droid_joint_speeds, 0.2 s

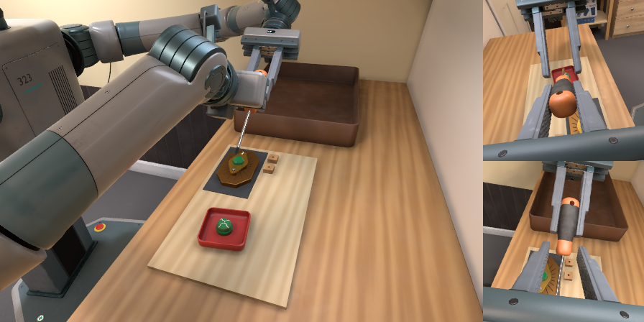R joints 90 50 -71 107 -64 55 -24, 620 -82 1010, 18 82 -55, 98 -21 1, 45. L joints 92 30 -76 84 -45 66 -53, 632 -29 1011, -19 -84 -51, -98 21 1, 32. Torso joints 522. Base. Camera 674 -622 1256, -10 81 -58, 99 11 -2

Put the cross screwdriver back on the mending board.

[-0.03, -0.07, -0.04, 0.01, -0.09, -0.07, 0.06, 0.65, 0.00, 0.00, 0.00, 0.00, 0.00, 0.00, 0.00, 1.00, 0.000, 0.000, 0.000, 0.00]
